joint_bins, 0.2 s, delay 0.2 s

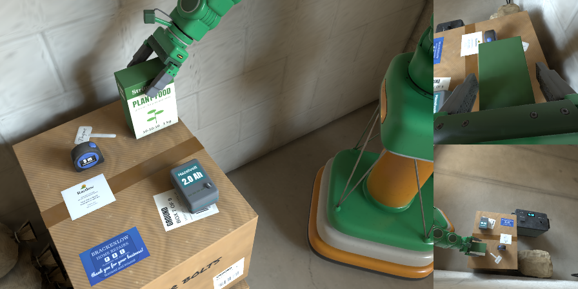R joints -32 12 23 24 25 2 100, 787 284 944, 54 54 -64, 71 -71 1, 94. Camera 433 938 1608, 15 -60 -79, -97 -25 0

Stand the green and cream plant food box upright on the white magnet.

128 128 128 128 128 128 128 236
